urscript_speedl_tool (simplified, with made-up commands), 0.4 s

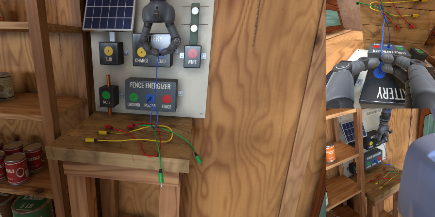R -11 47 829, 4 98 21, -99 1 13, 3, tips 0 -14 159, 15 9 160, -15 14 161. Camera 1093, 1 29 96, 100 -2 0

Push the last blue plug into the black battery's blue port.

speedl(in_tool([-0.024, 0.000, 0.005, 0.00, 0.00, 0.00]), a=5)
rq_move(255)
set_thumb([0.000, -0.007, 0.006])
set_index([0.000, 0.005, 0.005])
set_middle([0.000, 0.006, 0.005])
